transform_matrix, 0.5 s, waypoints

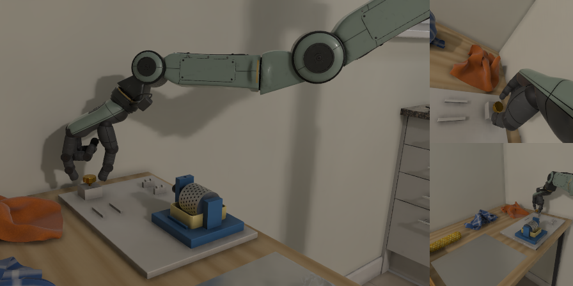R 753 -416 65, 4 -1 -100, 94 -33 5, 23, tips 20 27 148, 20 86 150, 8 53 89, -13 48 80. Camera 941 471 378, -47 -84 -26, -88 48 5
matrix: 0.327 0.944 0.044 0.753 0.945 -0.326 -0.013 -0.416 0.002 0.046 -0.999 0.065; gripper: 0.023; thumb: 0.020 0.027 0.148; index: 0.020 0.086 0.150; middle: 0.008 0.053 0.089; ring: -0.013 0.048 0.080

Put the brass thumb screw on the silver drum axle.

matrix: 0.327 0.944 0.046 0.753 0.945 -0.327 -0.015 -0.416 0.001 0.048 -0.999 0.059; gripper: 0.019; thumb: 0.019 0.031 0.149; index: 0.020 0.083 0.150; middle: 0.008 0.052 0.089
